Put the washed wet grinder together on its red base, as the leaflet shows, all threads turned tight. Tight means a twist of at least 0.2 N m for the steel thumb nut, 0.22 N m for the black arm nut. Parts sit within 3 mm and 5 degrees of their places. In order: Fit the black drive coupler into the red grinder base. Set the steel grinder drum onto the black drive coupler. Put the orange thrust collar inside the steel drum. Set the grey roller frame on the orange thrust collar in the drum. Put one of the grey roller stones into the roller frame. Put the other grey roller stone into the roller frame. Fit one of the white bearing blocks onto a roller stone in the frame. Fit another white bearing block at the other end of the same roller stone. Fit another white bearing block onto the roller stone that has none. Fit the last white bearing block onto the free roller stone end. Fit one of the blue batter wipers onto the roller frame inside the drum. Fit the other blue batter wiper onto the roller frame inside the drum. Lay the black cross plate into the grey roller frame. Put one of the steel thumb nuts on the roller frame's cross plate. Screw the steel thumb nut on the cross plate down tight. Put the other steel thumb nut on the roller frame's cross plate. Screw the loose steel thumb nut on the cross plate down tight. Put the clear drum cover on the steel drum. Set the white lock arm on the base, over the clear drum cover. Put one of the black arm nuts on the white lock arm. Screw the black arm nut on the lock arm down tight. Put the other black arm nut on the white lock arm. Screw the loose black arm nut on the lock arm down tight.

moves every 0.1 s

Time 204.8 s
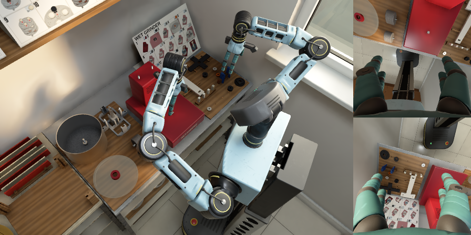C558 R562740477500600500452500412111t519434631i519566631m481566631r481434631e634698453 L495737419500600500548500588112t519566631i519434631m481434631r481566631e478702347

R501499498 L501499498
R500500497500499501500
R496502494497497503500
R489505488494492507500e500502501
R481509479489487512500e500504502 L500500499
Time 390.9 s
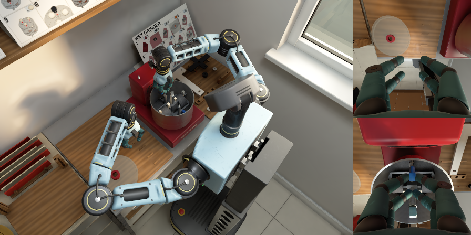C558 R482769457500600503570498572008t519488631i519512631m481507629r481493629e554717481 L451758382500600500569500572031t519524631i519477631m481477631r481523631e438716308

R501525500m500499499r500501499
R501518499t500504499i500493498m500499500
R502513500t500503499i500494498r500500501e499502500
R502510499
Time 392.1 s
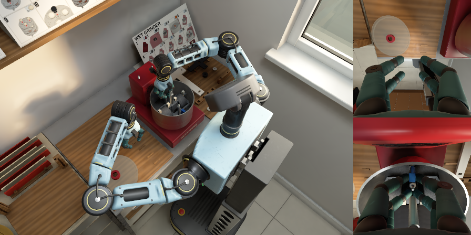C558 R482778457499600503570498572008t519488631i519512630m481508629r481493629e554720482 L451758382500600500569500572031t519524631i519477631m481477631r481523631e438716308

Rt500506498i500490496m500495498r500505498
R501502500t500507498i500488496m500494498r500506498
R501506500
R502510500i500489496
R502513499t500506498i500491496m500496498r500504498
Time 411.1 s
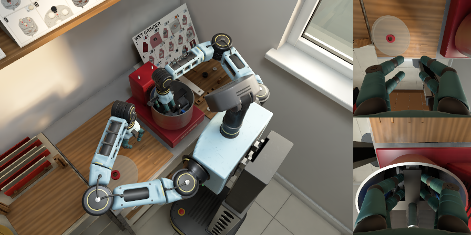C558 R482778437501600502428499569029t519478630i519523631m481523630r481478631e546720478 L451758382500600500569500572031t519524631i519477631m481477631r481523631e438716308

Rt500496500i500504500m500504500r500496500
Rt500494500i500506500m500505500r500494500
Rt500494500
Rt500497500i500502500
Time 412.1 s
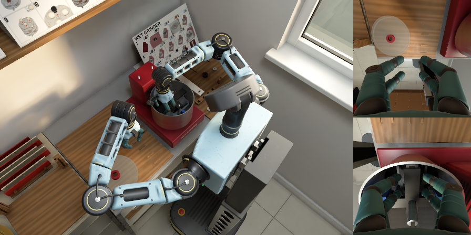C558 R482774437501600503428499569040t519472631i519529631m481529630r481472631e546718478 L451758382500600500569500572031t519524631i519477631m481477631r481523631e438716308

R503453500500499500500r500501500 L502497500t500499500
R509451503500491499500r500500501 L502488501501500500500
R517453507500480498500r500501500 L504477505502500499500i500501500m500501500
R525463510500470497500t500503500i500494500m500495500r500506499 L510477520505500496500
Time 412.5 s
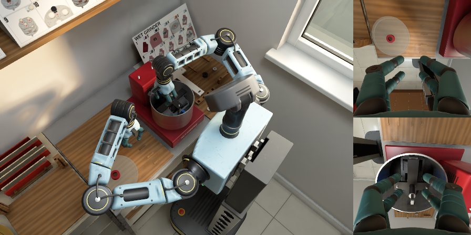C558 R485758438501600503422499562040t519472631i519528631m481529630r481472631e549711478 L451755383501600501569499572030t519523631i519477631m481477631r481523631e438714309

R530475513500463496500t500501501i500499501m500498501r500501500 L519483537509500491500r500499500
R533487514500459496500t500503500i500496500m500496500r500505499 L525495553513500488500
R534495515500458496500t500501500i500499500m500499500r500500501e526504510 L528504560515500486500
R534499515500457495500t500499500i500501500m500501500r500498500 L529515562516500485500
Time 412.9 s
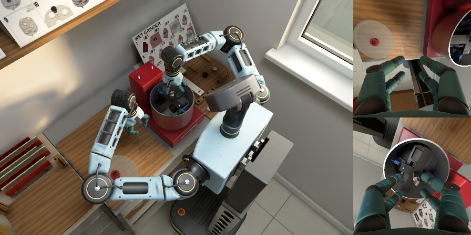C558 R495752443503600504402502522034t519474631i519525631m481525631r481476631e557711481 L458752398512598513568482571029t519523631i519478631m481478631r481522631e436714318

R534500514500457495500t500499500i500501500m500501500r500498500 L528522560516500485500
R534500514499457495500e529504507 L526527554515499486500
R534501514499458494500t500501500i500499500m500499500r500502500e532500506 L523528547514499488500
R534500513498458494500i500499500r500500501e531500504 L518526535511499492500
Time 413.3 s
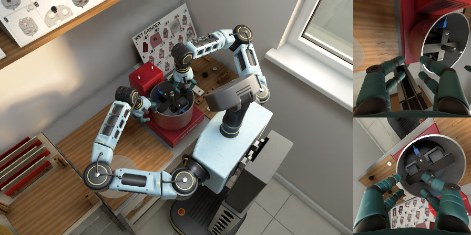C558 R506752448505600505404507472036t519474631i519526631m481526631r481474631e567713484 L467760418528592528563460567029t519523631i519478631m481478631r481522631e435720329

R534501513498458494500r500501500 L512523522508500495500e500513511
R534500513498457494500t500504499i500494499m500494499r500506499 L506516511
R534500513498457494500t500501500i500499500m500499500r500502500
R533501513498457494500r500499500
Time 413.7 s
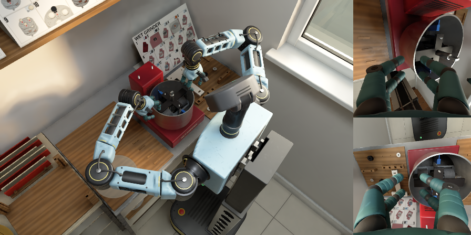C558 R518752453508599506430510429030t519476630i519522631m481523630r481478631e578715485 L470766424532589534561453564029t519523631i519478631m481478631r481522631e435724332

R533503513497458494500r500498501e531509500
R533510514497458494500r500499500e533510498
R533519513496459494500
R532534513496460494500
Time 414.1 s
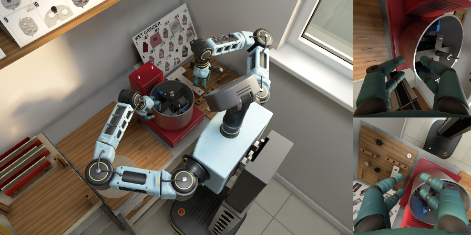C558 R529755458511599508473510404032t519475631i519524631m481524631r481476631e590719485 L470766424532588534561453564029t519523631i519478631m481478631r481522631e435723331

R531548512496461494500
R530560511497463494500
R529566510497464494500
R527568510497466495500
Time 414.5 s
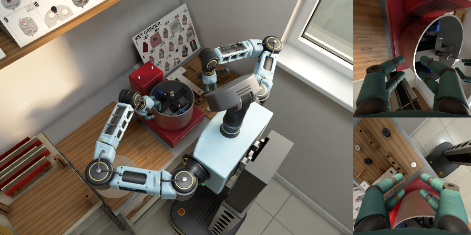C558 R539774462514599508518506402032t519475631i519524631m481524631r481476631e603726481 L470766424532588534561453564029t519523631i519478631m481478631r481522631e435723331

R524568509497469495500
R520563507498475496500
R515558504498482498500
R509550502499489499500
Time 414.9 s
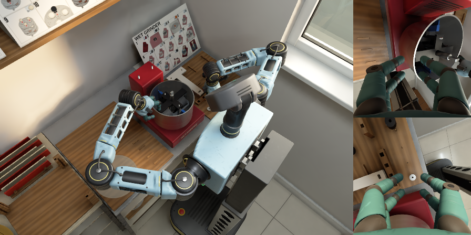C558 R546796466517598509548500412032t519475631i519524631m481524631r481476631e610731478 L470766424532588534561453564029t519523631i519478631m481478631r481522631e435723331

R504544500
R501538499
R501532499
R501521499
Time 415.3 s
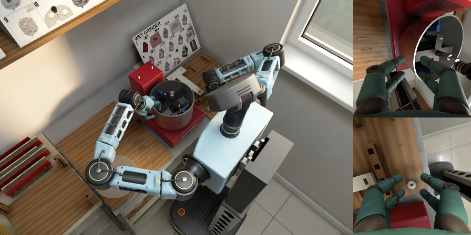C558 R547810466517598509552499415032t519475631i519524631m481524631r481476631e609734479 L470766424532588534561453564029t519523631i519478631m481478631r481522631e435723331

hold
hold
hold
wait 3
R499499498
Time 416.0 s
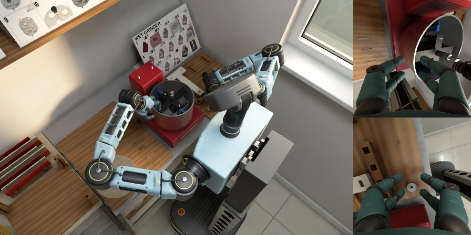C558 R547813466516598510552500414032t519475631i519524631m481524631r481476631e608734479 L470766424532588534561453564029t519523631i519478631m481478631r481522631e435723331

hold
hold
hold
hold
R501507500t500502500i500497500m500497500r500503500 L503505501t500499500i500501500m500501500
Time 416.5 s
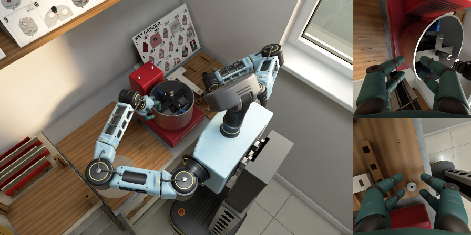C558 R547813466516598510552500414032t519475631i519524631m481524631r481476631e608734479 L470766424532588534561453564029t519523631i519478631m481478631r481522631e435723331

R501515500t500505499i500492498m500492498r500509498 L505511503r500499500
R501520500t500502499i500496499m500497499r500504499 L506516505t500495498i500507498m500506498r500493498
R500519500t500506499i500491498m500492498r500509498e492502504 L506517505t500499500i500501500m500501500r500499500
R501513499t500503501i500498501m500498501r500502501 L506517505t500496499i500505499m500505499r500495499
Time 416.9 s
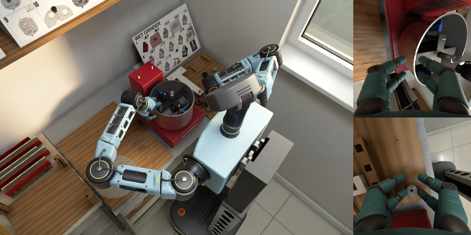C558 R547819466517598509552499414022t519479630i519518630m481519629r481483630e606736480 L472771426532588534561453564022t519520630i519481630m481481630r481518630e435725333

Ri500498501r500497501 L506515504t500501501i500499501m500499501r500502501
Rt500503501i500499502m500504502 L505510503
R501502499t500502499i500497499m500497499r500504499
Rt500507497i500489496m500488496r500514496 L501501500r500501500
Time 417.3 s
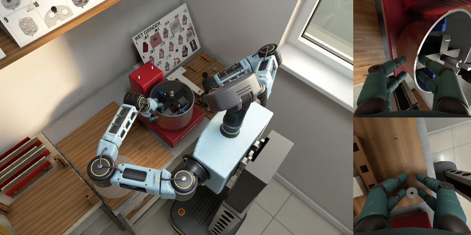C558 R547820466516598510552500414015t519483631i519515631m481520631r481480631e605735480 L473775428532588534561453564023t519520631i519481631m481480631r481520631e435727335

Rt500513494i500480491m500477491r500524491 Lt500494500i500505500m500505500r500495500
Rt500514494i500480490m500476489r500525489
Rt500509497i500487494m500476490 Lt500494500i500506500m500505500r500495500
Rt500503499i500494497m500481492r500520492 Lt500494500i500505500m500505500r500495500
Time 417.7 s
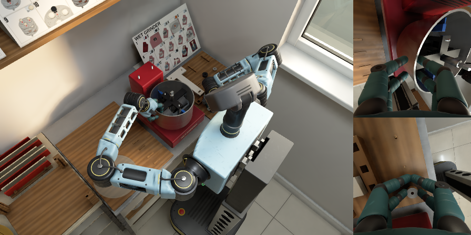C558 R547820466516598510552500414000t519492627i519503626m481518630r481483630e605735480 L473775428532588534561453564014t519515631i519485631m481484631r481516631e435727335

Rt500496502i500504502m500491497r500510497 Lt500494500i500505500m500505500r500495500
Rt500493502i500509503m500496499r500504499 Lt500494500i500505500m500505500r500495500
Rt500494502r500505499 Lt500498500i500505500m500505500r500495500
Rt500501500i500501500m500489497r500511496 Lt500500499i500505500m500505500r500495500
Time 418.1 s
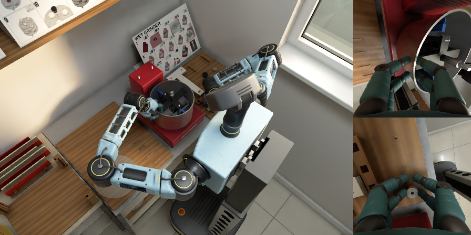C558 R547820466516598510552500414007t519486629i519510628m481519631r481482631e605735480 L473775428532588534561453564003t519509632i519491631m481490631r481510631e435727335

Rt500508497i500489495m500482493r500519492 L500500498i500501500m500505500r500499500
Rt500512495i500483492m500476490r500524489 Lt500494498i500505498m500505498r500494498
Rt500508496m500477490 Lt500487495i500514493m500513493r500485492
Rt500502499i500496498m500482493r500519493 Lt500482492i500522488m500520488r500477487
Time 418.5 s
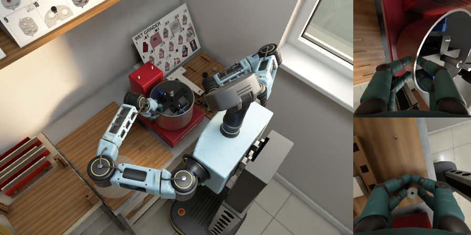C558 R547820466517598510552500414000t519492627i519503626m481518631r481483631e605735480 L473775428532588534561453564001t519510631i519492631m481492631r481510632e435727335

Rt500495501i500506502m500492497r500509497 Li500523487m500522487r500476486
Rt500493503i500510504m500496499r500504499 Li500522487
Lt500484492
Rt500501500i500499500m500488496r500512496 Lm500520488
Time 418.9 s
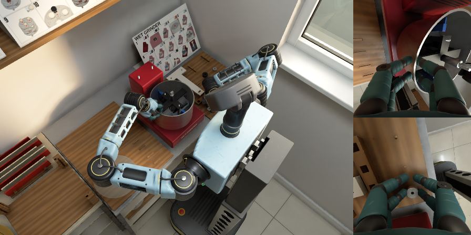C558 R547820466516598510552500414006t519486629i519509628m481519631r481482631e605735480 L473775428532589534562454564000t519508631i519494630m481494630r481508631e435727335

Rt500509496i500487494m500480492r500521492
Rt500512494i500483491m500476489r500524489
Rt500508497i500487494m500477490
Rt500502500i500496499m500482493r500518493
Rt500495502i500506502m500492497r500508497
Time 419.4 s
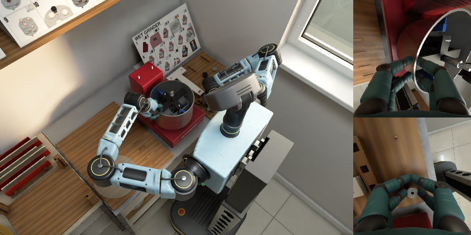C558 R547820466516598510552500414000t519492627i519503626m481518631r481484631e605735480 L473775428532589534562454564000t519508631i519494630m481494630r481508631e435726335

Rt500493503i500510504m500496499r500504499 L499498497
Rt500494502i500509503
Rt500501500i500499500m500489497r500511497
Rt500508497i500489495m500482493r500518493
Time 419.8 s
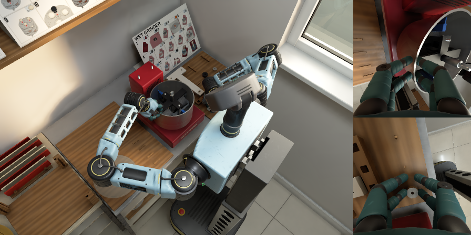C558 R547820466516598510552500414009t519486630i519511629m481519631r481483631e606735480 L473775428532589534562454564000t519508631i519494630m481494630r481508631e435727335

Rt500512495i500483492m500477490r500523490
Rt500508496i500489494m500479491r500521490
Rt500501499i500498499m500484494r500516493
Rt500499500i500501500m500486495r500514494
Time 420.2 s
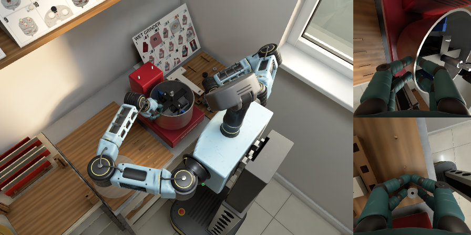C558 R547820466516598510552500414000t519491628i519504626m481518631r481483631e605735480 L473775428532589534562454564000t519508631i519494630m481494630r481508631e435727335

Rt500494502i500508503m500493498r500506498
Rt500489503i500516504m500501500r500498500
Rt500488503i500517504m500504500r500495500
Rr500495500
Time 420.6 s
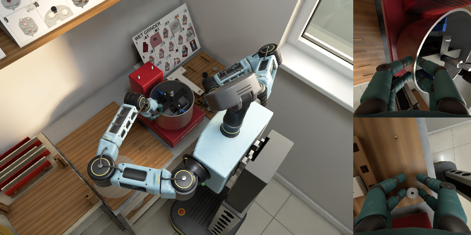C558 R547820466516598510552500414022t519480631i519518630m481521631r481480631e605735480 L473775428532589534562454564000t519508631i519494630m481494630r481508631e435727335

Rm500503500
Rt500499500m500501500
R501499499
R502499500r500501500
Rr500501500
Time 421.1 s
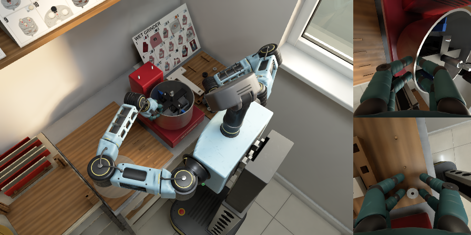C558 R547820466516598510552500414028t519478631i519522631m481522631r481477631e606735480 L473775428532589534562454564000t519508631i519494630m481494630r481508631e435727335

hold
hold
R500499498t500505500i500496500m500495500r500505500
hold
Rt500505500i500496500r500505500
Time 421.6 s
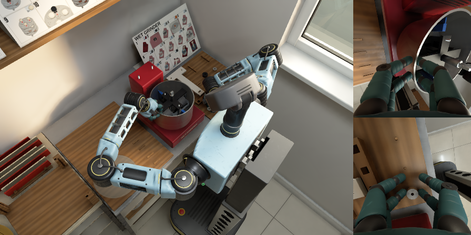C558 R548820467516598510552500414022t519481631i519520631m481520631r481481631e606735480 L473775428532589534562454564000t519508631i519494630m481494630r481508631e435727335

Rt500504500i500496500m500501500r500501500
Rt500501500i500499500m500499500
Rt500502499i500496499m500494498r500506498
Rt500505498i500491497m500487496r500512496
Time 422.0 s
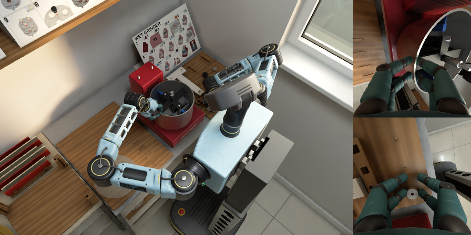C558 R548820467516598510552500414014t519485630i519516630m481519631r481482631e606735480 L473775428532589534562454564000t519508631i519494630m481494630r481508631e435727335

Rt500509496i500486494m500482493r500517493
Rm500483494 Li500520488m500519489r500476485
Ri500494497
Rr500516494
Rt500495502i500507503m500493498r500507498
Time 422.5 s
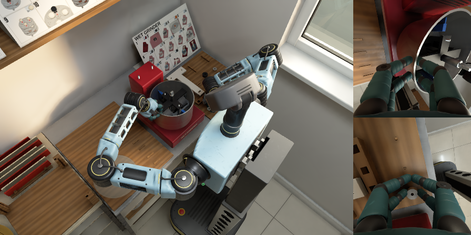C558 R548820467516598510552500414000t519492627i519506626m481518631r481483631e606735480 L473775428532589534562454564000t519508631i519494630m481494630r481508631e435727335

Rt500494503i500509504m500496499r500504499
Rt500496502i500506503m500493498r500507498
Rt500503499i500496499m500487495r500513495
Rt500506497i500491496m500483493r500517493
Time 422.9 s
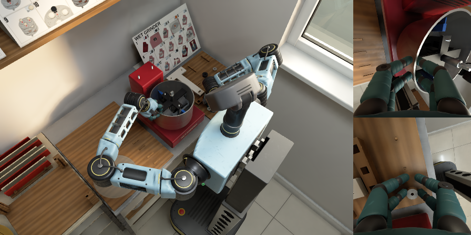C558 R548820467516598510552500414007t519488629i519511629m481518631r481482631e606735480 L473775428532589534562454564000t519508631i519494630m481494630r481508631e435727335

hold
Rm500484494r500516494
Rt500501500i500498499
R500499498t500495502i500507503m500493498r500507498
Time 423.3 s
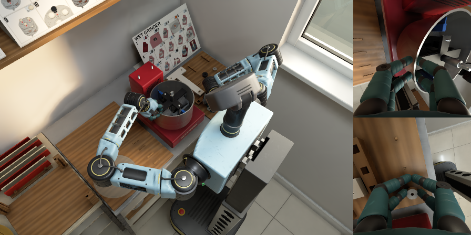C558 R548820467516598510552500414000t519492628i519506626m481518631r481483631e606735480 L473775428532589534562454564000t519508631i519494630m481494630r481508631e435727335

Rt500494503i500509504m500496499r500504499
Rt500496502i500506502m500493498r500507498
Rt500503499i500496498m500487495r500513495
R500499498t500506497i500491496m500483494r500517494
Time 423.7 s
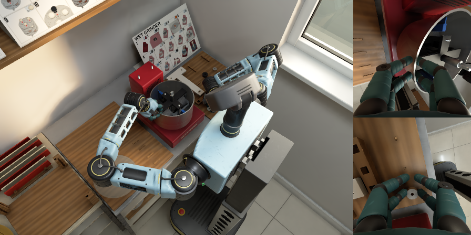C558 R548820467516598510552500414004t519489629i519510628m481518631r481483631e606735480 L473775428532589534562454564000t519508631i519494630m481494630r481508631e435727335

hold
Rm500484494r500516494
R500491497i500498499
R499477497500501500500t500498501i500502501m500488496r500512496
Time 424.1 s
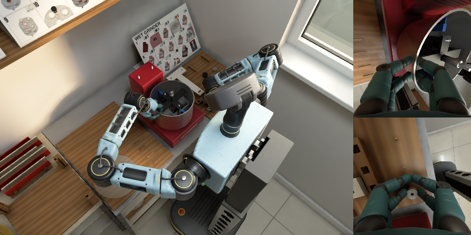C558 R548819466516598510552500414000t519492627i519506626m481518631r481483631e606735480 L473775428532589534562454564000t519508631i519494630m481494630r481508631e435727335

R493460494500503500500t500494503i500509504m500496499r500504499
R485445489500506501500t500496502i500507503m500493498r500507498
R478434484500509500500t500501499i500499499m500487495r500513495
R474428482500511500500t500506497i500492496m500484493r500517493
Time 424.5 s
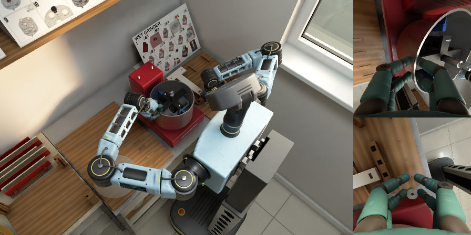C558 R542800463516598508545500411004t519489629i519510628m481518631r481483631e606732480 L473775428532589534562454564000t519508631i519494630m481494630r481508631e435727335

R473426481500512500500t500505498m500484494
R472425480500513500500i500495498m500484494
R472425479500513500500i500498499e459479512
R470426478499513500500t500495502i500507503m500493498r500507498e453474510
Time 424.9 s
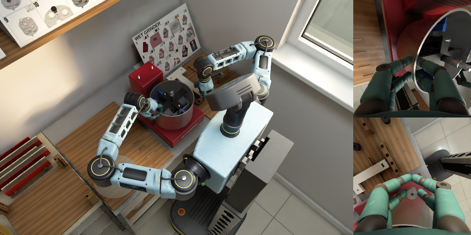C558 R533775457516598506531501405000t519492628i519506626m481518631r481483631e595728484 L473775428532589534562454564000t519508631i519494630m481494630r481508631e435727335

R463436474499516500500t500494503i500509504m500496499r500504499e445474508
R452454467499521500500t500496502i500506503m500493498r500507498e431476503
R444477461499525500500t500503499i500497499m500487496r500513495e427483499
R441498458500526500500t500506497i500491496m500484494r500517493e427490493
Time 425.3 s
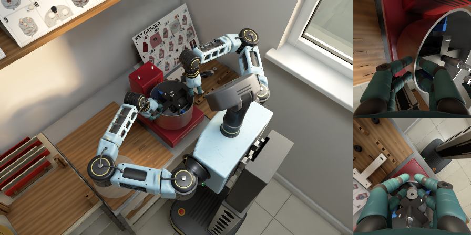C558 R517761447518598502508500400005t519489629i519510629m481518631r481483631e574719486 L473775428532589534562454564000t519508631i519494630m481494630r481508631e435727335

R449513463500522500500r500516494e439498490
R464521473500516500500t500502499i500496498m500485494r500515494
R480519484499510501500t500499500i500499500m500486495r500514495
R492513492t500497501i500504501m500490496r500510496
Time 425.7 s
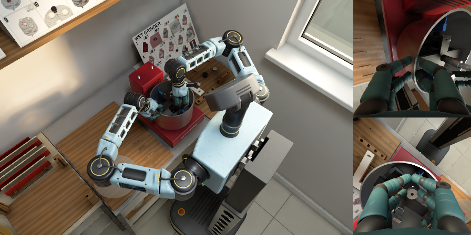C558 R505767438518598498489500401000t519491628i519506627m481518631r481483631e557719483 L473775428532589534562454564000t519508631i519494630m481494630r481508631e435727335

Rt500499500i500501500m500486495r500514495
R499501498t500502499i500498499m500485494r500515494
Ri500496498m500484494r500516494
hold
Ri500498499 Li500520489m500519490r500475484
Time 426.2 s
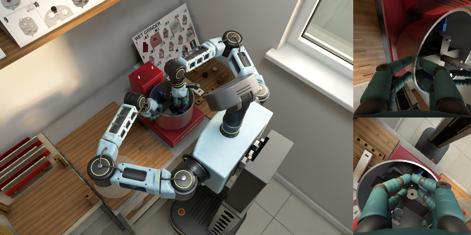C558 R505768438517598498489500401000t519492627i519506626m481518631r481483631e557720483 L473775428532589534562454564000t519508631i519494630m481494630r481508631e435727335

R501501498
R502504498
R502506498500499501500
R502506498
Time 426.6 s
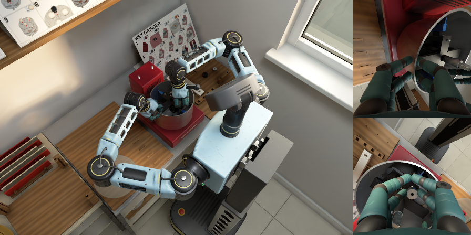C558 R505770438517599498489499401000t519492627i519506626m481518631r481483631e558721483 L473775428532589534562454564000t519508631i519494630m481494630r481508631e435727335

R501505498
R501505498
R500505498
R500505498
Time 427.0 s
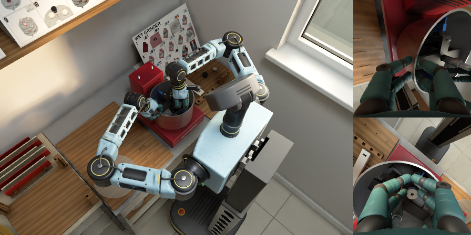C558 R505772438517599498489499401000t519492627i519506626m481518631r481483631e558722483 L473775428532589534562454564000t519508631i519494630m481494630r481508631e435727335

hold
R500502498
hold
hold
hold
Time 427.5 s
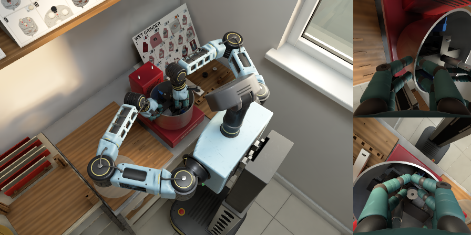C558 R505772438516599498490499401000t519492627i519506626m481518631r481483631e558722484 L473775428532589534562454564000t519508631i519494630m481494630r481508631e435727335

R499500496500516500500i500498499m500483493r500517493
R499500494500533500500t500502499i500497499
R497500492500551500500e506497501
R496500491500561500500t500500501i500501500m500486495r500513495
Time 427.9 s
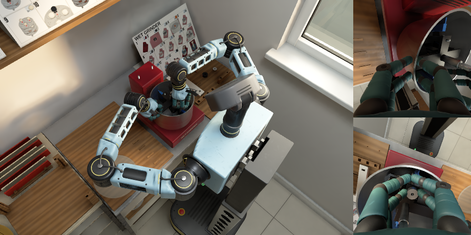C558 R505772436514599492452499412000t519492627i519505626m481518631r481483631e559722484 L473775428532589534562454564000t519508631i519494630m481494630r481508631e435727335

R494500491500567500500t500494503i500510504m500496499r500504499
R493500492500568500500
R492500494500565499500t500499501i500502501m500489497r500510497e510496502
R492500496499559500500t500504498i500494498m500486495r500514495
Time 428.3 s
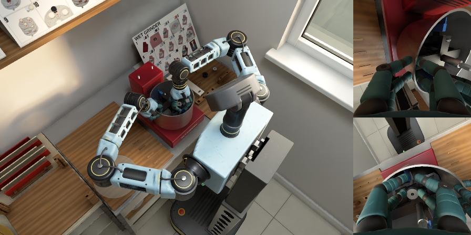C558 R502772434505599485405500470008t519488630i519512629m481518631r481483631e563721485 L473775428532589534562454564000t519508631i519494630m481494630r481508631e435727335

R494500497499541500500t500501499i500497499m500490497r500509497
Rt500493501i500507501m500499499r500501499
R499500499500508500500t500488502i500513503m500504500r500495500
Rt500490502i500512503m500505500r500495500
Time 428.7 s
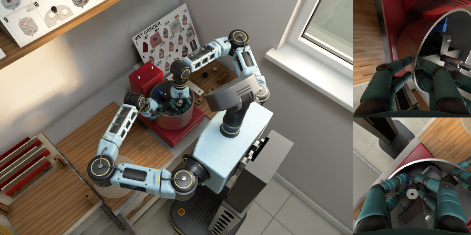C558 R501772434500599483400500497015t519483630i519515629m481519631r481481631e564720485 L473775428532589534562454564000t519508631i519494630m481494630r481508631e435727335

Rt500494501m500505500r500495500
R501499498500498500500m500502500r500498500
R501498498499491500500i500502500
R502496499498481499500
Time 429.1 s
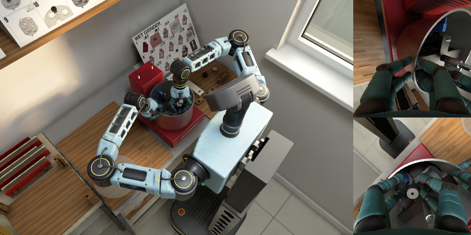C558 R501772434501598483400500492028t519477631i519522631m481523631r481477631e564720485 L473775428532589534562454564000t519508631i519494630m481494630r481508631e435727335

R504497501498464499500
R506498502499449499500
R507499503500438500500e486502497
R507499503500434500500e486500497
